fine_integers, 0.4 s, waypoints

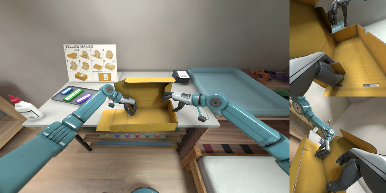R 502 -135 1027, 26 38 -89, 50 74 46, 67, tips 15 6 125, 21 87 125, 3 90 125. L 533 82 917, -24 -15 -96, -46 89 -2, 0, tips 16 -39 124, 21 -52 126, 5 -51 122. Base. Head 0 42. Camera 130 -1 1429, 74 0 -67, 0 -100 0
50203,-13511,102698,8561,27954,6768,6741,1522,644,12465,2099,8747,12547,327,9021,12509,53280,8172,91656,6711,-27846,1238,0,1565,-3851,12406,2144,-5166,12604,479,-5136,12247,0,0,0,-12,7338

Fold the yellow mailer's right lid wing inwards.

46988,-13034,102497,8531,28269,6207,6636,1521,668,12459,2094,8733,12549,427,8821,12609,52861,8486,89896,6693,-27649,1040,0,1605,-5080,11928,2029,-4218,12247,480,-5011,12394,6,-3,-1,9,7349
